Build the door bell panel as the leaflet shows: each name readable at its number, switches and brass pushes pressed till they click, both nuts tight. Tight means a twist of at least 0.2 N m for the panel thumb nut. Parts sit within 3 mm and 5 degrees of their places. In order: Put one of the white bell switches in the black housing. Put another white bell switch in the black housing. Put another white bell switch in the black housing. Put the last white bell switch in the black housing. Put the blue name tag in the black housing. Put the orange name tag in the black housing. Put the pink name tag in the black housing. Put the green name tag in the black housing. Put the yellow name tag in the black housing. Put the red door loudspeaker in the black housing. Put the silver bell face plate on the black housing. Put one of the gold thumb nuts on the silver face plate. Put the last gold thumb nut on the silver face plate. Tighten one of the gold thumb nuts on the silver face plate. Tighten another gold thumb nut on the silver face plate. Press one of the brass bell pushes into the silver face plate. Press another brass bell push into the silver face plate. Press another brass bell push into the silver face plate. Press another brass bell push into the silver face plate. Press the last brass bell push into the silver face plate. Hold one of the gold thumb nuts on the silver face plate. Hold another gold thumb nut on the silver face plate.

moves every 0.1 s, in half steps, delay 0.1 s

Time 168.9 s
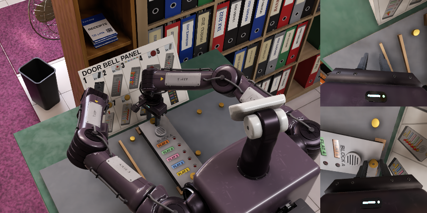C550 R493850521500600501427499569035e556753484 L439845485500600500600500501033e452746415

hold
hold
hold
hold
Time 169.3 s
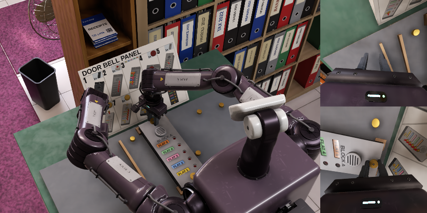C550 R493850521500600501427500569024e556753484 L439845485500600500600500501033e452746415

hold
R506498499500520500500
R506498499500548500500
R506498499500576500500
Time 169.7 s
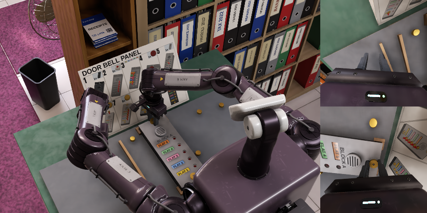C550 R493850521500600501440500580024e556754484 L439845485500600500600500501033e452746415

R506498499500598500500
R506498499500608500500
R505498497500610502500
R505498497500612502500 L503500497
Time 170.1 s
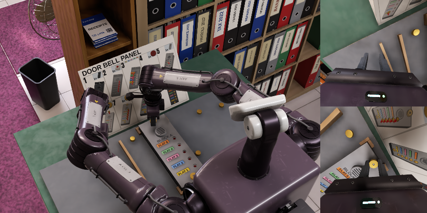C550 R493850521500600501516499599024e555759484 L439845485500600500600500501033e452746415

R505498497500612500500e488514486
R505498497500610500500
R505498497500610500500e491506490
R505498497500610502500
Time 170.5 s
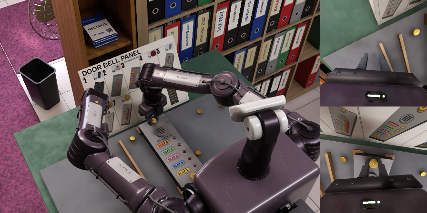C550 R493851521500600500585500553024e555760483 L440845484500600500600500501033e452746415

R505498497500610502500e492508494
R505498497500612500500e488502486
R505498497500610500500
R505498497500610500500e491504490
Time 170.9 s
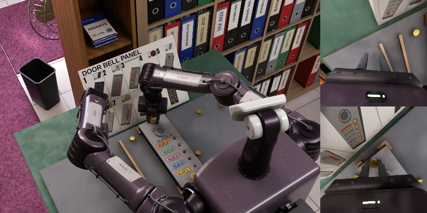C550 R493851521500600500596500471024e555761483 L440846484500600500600500501033e452746415

R505498497500612500500 L502496500
R505498497500610500500e491504490
R505498497500610500500
R505498497500598500500e492504492
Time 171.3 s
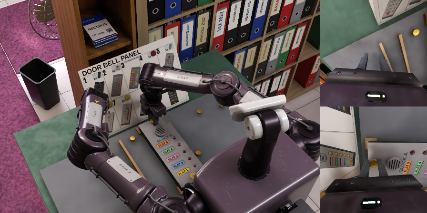C550 R494851521500600500532500405024e555761483 L440845484500600500600500501033e452746415

R505498497502580500500
R505498497500568500500e492504492
R505498497500568500500
R505498497500570500500e491506488
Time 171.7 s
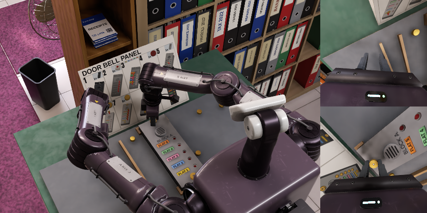C550 R494851521500600500484500401024e555761483 L440845484500600500600500501033e452746415

R505498497500570502500
R505498497500570500500e492502492
R505498497500572500500
R505498497502572500500
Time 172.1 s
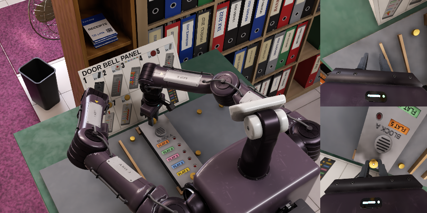C550 R493851521500600500437500423024e555761483 L440845484500600500600500501033e452746415

R505498497500572500500e491502490
R505498497500574502500
R505498497500574502500
R507498494500552500500
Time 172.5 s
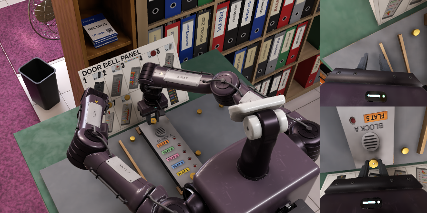C550 R493851521500600500406500466026e555761484 L439845485500600500600500501033e452746415

R507498494500522500500
hold
R507498494500502500500
R507498494500502500510
R505496497
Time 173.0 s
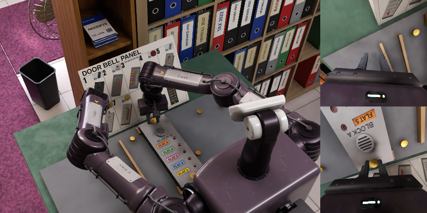C550 R493851521500600500403500475026e555762483 L439845485500600500600500501033e452746415

R505492497
hold
R507496496
hold
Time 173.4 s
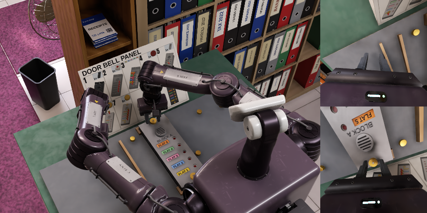C550 R493850521500600500403500476036e554761483 L439845484500600500600500501033e452746415

hold
L508498500500496500500
L516498504500488500500
R507494496 L533498515500474500500
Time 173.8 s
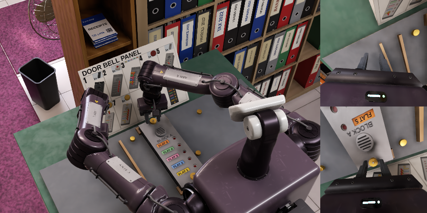C550 R493850521500600500403500476036e554762483 L440845485500600500600499503033e453746416

R507488496 L547498523500460500500
R516484498500496500500 L562498534500446502500
R527482501500490500497 L576498541500436500500
R550486512500480500500 L583498543500430500500
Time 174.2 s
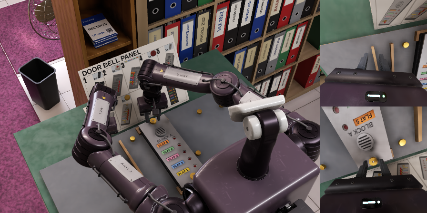C550 R494847522500600500404500473036e558759486 L451846491500600501593500537033e458750422

R571488521500470500500e565478546 L583498545498430500500
R592492529498460500500e580468546 L576498541500436500500
R610496536498452500500e592472545 L564498531500446502500
R619498538500446500500e598478537 L544498518500460500500
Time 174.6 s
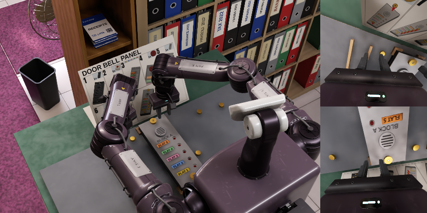C550 R514846529500600500417500445033e578753497 L470846502500600500559500580033e469755430

R617496539500444500500e589478525 L528496512500476500500
R603500532500452500500e569484514 L513500503500488500500
R585498526500460500500 L505500497
R560498518500470498500
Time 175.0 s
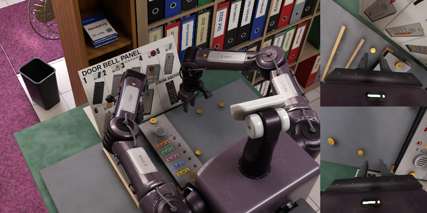C550 R535846536499600500440500420033e597748501 L474845504500600500549500587033e473756433

R538498511500482498500
R520498505500490500500
hold
hold
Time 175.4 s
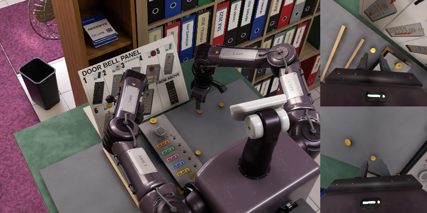C550 R542846539500600500451500413033e601747501 L473845504500600500549500587033e473756432

hold
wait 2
R497498497 L498498492
R495496495 L496498491e505496503
hold
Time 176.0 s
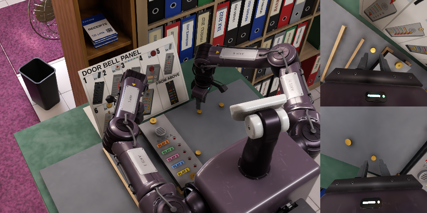C550 R542846539500600500451500413033e601747501 L473845504500600500550500587033e472755432

hold
hold
R500510498 L500510494
R498522499 L499522494
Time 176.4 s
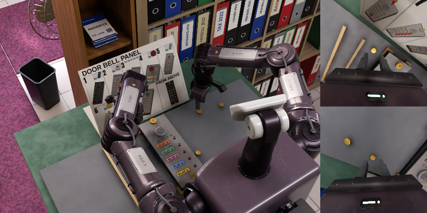C550 R542846539500600500451500413033e600748501 L473846504500600500550500587033e472755432

R498530499 L497530495
R498532499 L499534494
R498532499 L500534494
R501532496502500500467 L500532494502500500468
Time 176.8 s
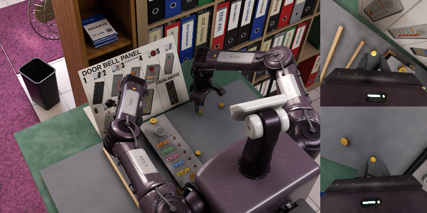C550 R541854539500600500451500413033e598752502 L473854504500600500550500587033e474760433

R501520496 L501520496
R499508496 L499510494
R499502496
hold
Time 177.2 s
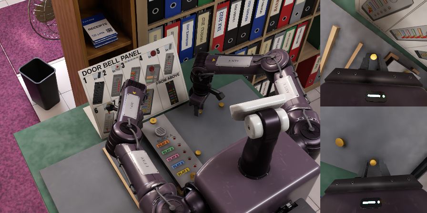C550 R541857539500600501451500413026e597754502 L473857504500600500550500587019e475762433

hold
hold
hold
R501480496
R500460494
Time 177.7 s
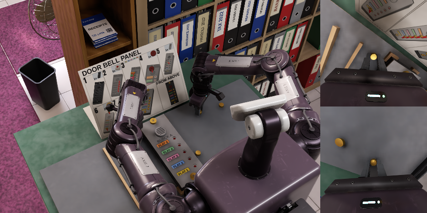C550 R541857539500600500451500413019e598753502 L473857504500600500550499587019e475762433

R499446488500496500500
R498448474500490500500
R495458454500482500500
R494472434500474498500
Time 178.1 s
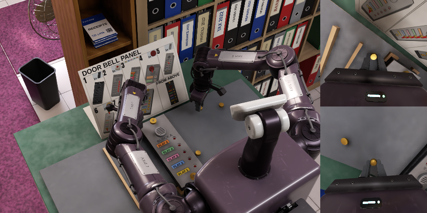C550 R541846535499600501455500410019e603747502 L473857504500600500550499587019e475762433

R491486414500464498500
R489494398500458500500
R487498390500454500500
R487498384500450500500e489488499
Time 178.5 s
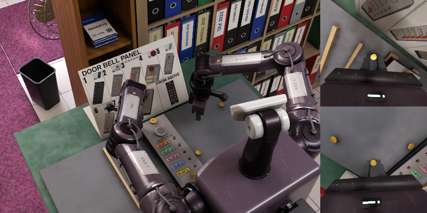C550 R538844512500600501488501401019e606745501 L473857504500600501550499587019e475762433

R487500382498450499500
R487500382498450499500
R486500386500452500500
R488500394500456500500
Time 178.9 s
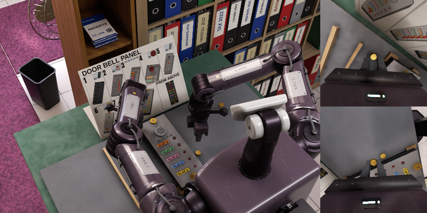C550 R536844490500600501522501402019e600744501 L473857504500600501550499587019e475762433

R491502407500462500500e458498496
R492504426500470500500e457498494
R495504448498480500500
R498504468498488500500 L500500494
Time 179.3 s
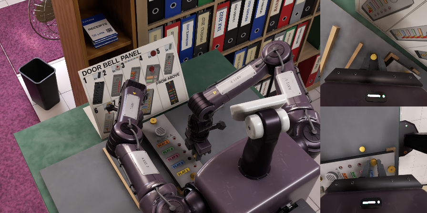C550 R534845472500600501547501412019e593744500 L473857504500600501550499587019e475762433

R498502484500494500500
hold
hold
hold
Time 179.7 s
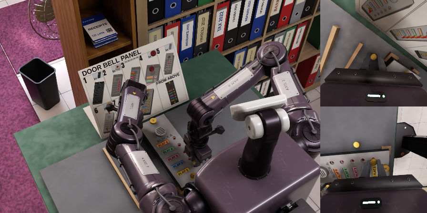C550 R533845469500600500550500414019e591744500 L473857504500600501550499587019e475762433

hold
hold
R500500500
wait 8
R497506497
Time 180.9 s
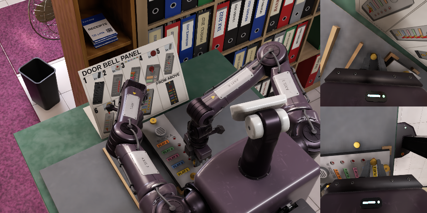C550 R533846469500600500550500414019e591744500 L473857504500600501550499587019e475762433

R497514495
R497518497
R500516498
R500508500
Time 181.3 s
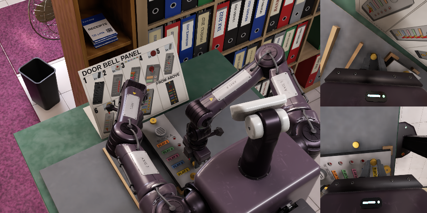C550 R533850469500600500550500414019e590746500 L472857504500600501550499587019e475762433

hold
R498498500
R495498497
R497498495
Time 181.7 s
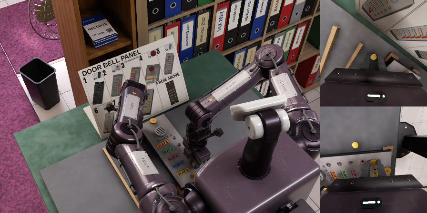C550 R533850469500600500550500414019e590747500 L472857504500600501550499587019e475762433

R500500494
R503500495
R505500497
R504498499
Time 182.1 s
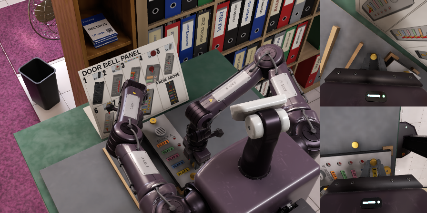C550 R533850469499600501550501413019e590747500 L472857504500600500550499587019e475762433

R500500502
R500502500
R500502498
hold
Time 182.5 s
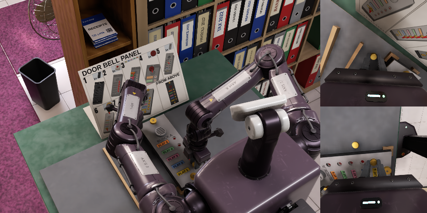C550 R533850469500600500550501414019e590747500 L472857504500600501550499587019e475762433

hold
R500508498
R500512498
R500514498
R500516500
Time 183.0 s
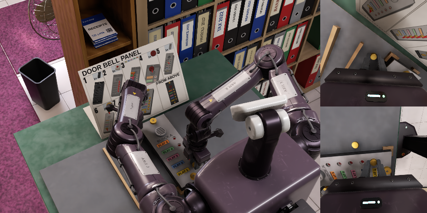C550 R533850469500600501550501414019e590747500 L473857504500600501550499587019e475762433

hold
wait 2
R502516500500500500510
R502510500500500500508
R502502500
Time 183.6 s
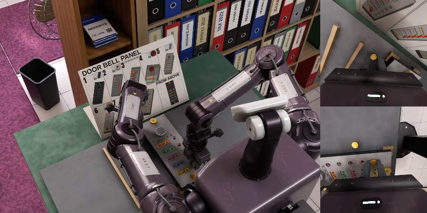C550 R533850469500600500551500414019e590747500 L473857504500600500550499587019e475762433

hold
L499496496
R500500498 L499482496
L501462496500498500500
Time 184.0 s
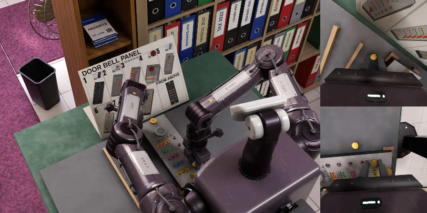C550 R533851469500600500550500414027e590747500 L472856504500600500550500587019e474761433

L510450491500494500500
R501496496 L521448484500490500500
R501492496 L535458477500482500500e483468490
R501486498 L550472471500474500500e485468491
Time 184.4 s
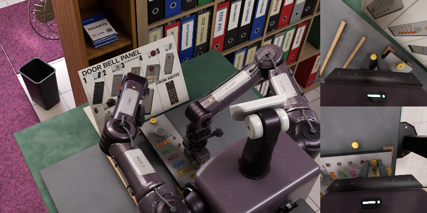C550 R533850469500600500550500414027e590747500 L477845502500600501542499591019e469754430

R511480501 L569486464500464500500e488482493
R522480507500500500506 L580496459500458500500e495488495
R540484513e544488503 L588500455500454498500e504488501
R559488520e563486503 L594498454498450499500e510486508
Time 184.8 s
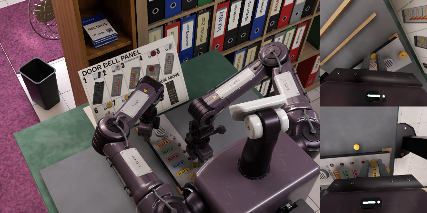C550 R539845471500600500550500414027e596744501 L496844492500600501508499600019e467749428

R577494528e585492501 L596498453500448500500e515490511
R593500534e602498497 L595502451500450500500e521496509
R600498537 L590500455500452498500e522496513
R600498537 L584498458500456498500e524496515
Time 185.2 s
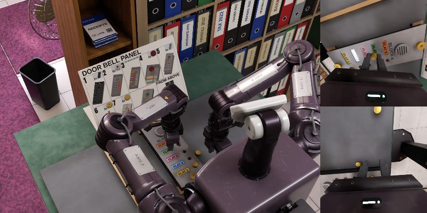C550 R557845478500600500550500414033e619743499 L514844483500600500474500597019e470747431

R598500537 L571502464500462500500e531496517
R593500532 L556504469500468500500e522504513
R579498528 L537506476500478498500e515510509
R563498521 L521506484500486498500e510510506
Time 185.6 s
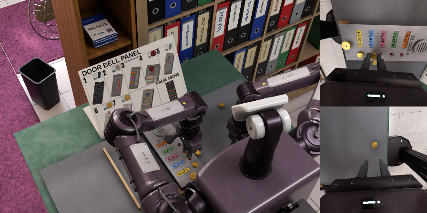C550 R578845486499600500550500414033e645746489 L528845477500600500452500588019e475747433

R543500514e549526467 L508502492e510508506
R525500508e528520481
R513500503e512508491
hold
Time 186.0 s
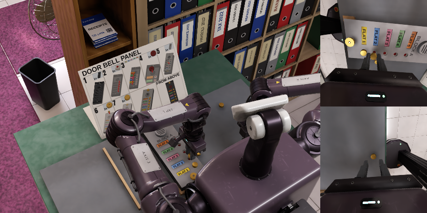C550 R584845489500600500550500414033e653750484 L529846476500600500450500586019e475748433

hold
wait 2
R500498498
L500500498
L498500500
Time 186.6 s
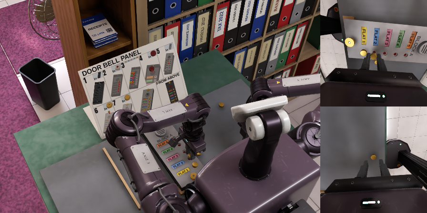C550 R584845489500600500550500414033e653750484 L529846477500600500450500586019e475748433

hold
hold
hold
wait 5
R499510496 L497506497
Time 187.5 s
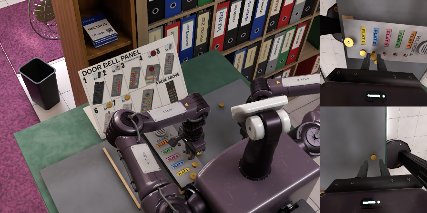C550 R584845489500600500550500414033e653750484 L529846477500600500450500586019e475748434

R500522498 L495512497
R500530498 L498516499
R500532498e494516508 L500514498
R500534498 L500508498
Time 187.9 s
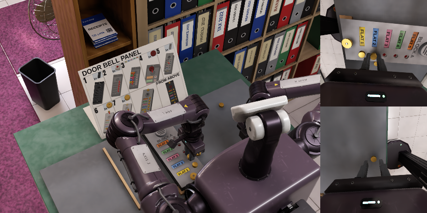C550 R584852489500600500550500414033e651752485 L528849477500600500450500586019e476750434

R501532496500500500467 L500502500
R499520496 L498498499
R500510498 L495498497
L497498495
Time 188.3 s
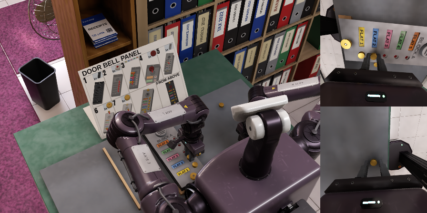C550 R584857489500600500550500414020e650754486 L528849477500600500450500586019e475750434

L500500494
L503500495
L503500497
L504500499
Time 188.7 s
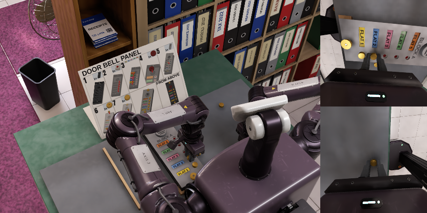C550 R584857489500600500550500414019e650754486 L528849477500600500450500586019e476750434

L500500500
hold
L500502498
hold
L499504496
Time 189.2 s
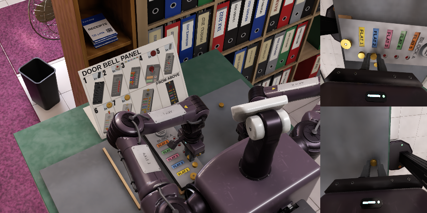C550 R584857489500600500550500414019e650754486 L528850477500600500450500586019e476751434

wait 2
L499508496
L499512496
L501516496
L501518498
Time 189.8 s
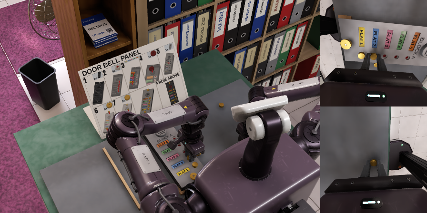C550 R584857489500600500550500414019e650753486 L528850477500600501450499586019e476751434

hold
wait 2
L501516498500500500510
L501510498500500500509
L501504496
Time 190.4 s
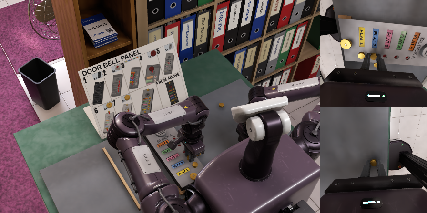C550 R584857489500600500550500414019e650754486 L528850477500600500450500586019e476751434

L501502496
R500496498
R500482498
R499464496
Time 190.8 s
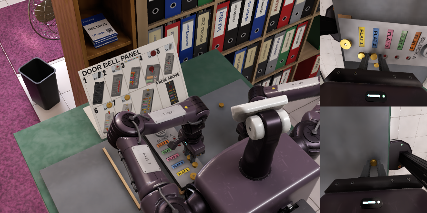C550 R585856489500600500550500414019e651753486 L528850477500600500450500586028e476751434

R490450494 L499496496
R478448495 L499494496
R462460495 L498478499
R443474494 L496460499e497472497
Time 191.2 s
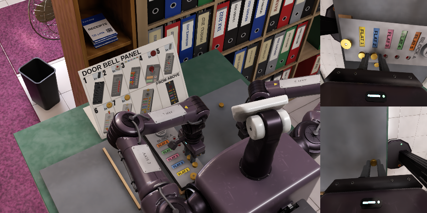C550 R581846489500600500550500414019e648751487 L529849477500600500450500586028e475750434

R426486494 L490446494e496450493
R414496493 L482444484500500500540e488448486
R405498491 L465454474500500500540e469460475
R400498488 L446470464500500500540e452476465
